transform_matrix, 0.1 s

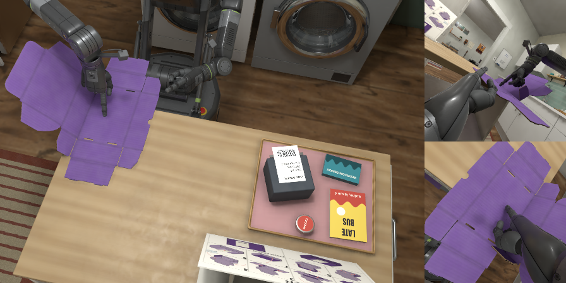R 426 -66 863, -60 -1 -80, 80 3 -60, 0, tips 31 83 88, 27 151 86, 6 41 64, -9 38 58, -21 37 54. L 337 91 810, 20 -98 -7, -90 -16 -40, 0, tips 31 -83 87, 27 -144 97, 5 -40 64, -10 -38 58, -22 -37 55. Base. Camera 1189 369 1988, -48 -5 -87, -19 98 5
right matrix: -0.024 0.799 -0.601 0.426 1.000 0.026 -0.006 -0.066 0.010 -0.601 -0.799 0.863; gripper: 0.000; thumb: 0.031 0.083 0.088; index: 0.027 0.151 0.086; middle: 0.006 0.041 0.064; ring: -0.009 0.038 0.058; little: -0.021 0.037 0.054
left matrix: -0.374 -0.905 0.204 0.337 -0.147 -0.159 -0.976 0.091 0.916 -0.395 -0.073 0.810; gripper: 0.000; thumb: 0.031 -0.083 0.087; index: 0.027 -0.144 0.097; middle: 0.005 -0.040 0.064; ring: -0.010 -0.038 0.058; little: -0.022 -0.037 0.055
base: 0.000 0.000 0.000

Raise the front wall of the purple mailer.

right matrix: -0.019 0.778 -0.628 0.425 1.000 0.015 -0.012 -0.069 0.000 -0.628 -0.778 0.859; thumb: 0.031 0.083 0.087; index: 0.022 0.144 0.096; little: -0.021 0.037 0.055
left matrix: -0.343 -0.904 0.256 0.332 -0.094 -0.238 -0.967 0.080 0.935 -0.355 -0.004 0.774; ring: -0.009 -0.038 0.058; little: -0.022 -0.038 0.055
base: 0.000 0.000 -0.001
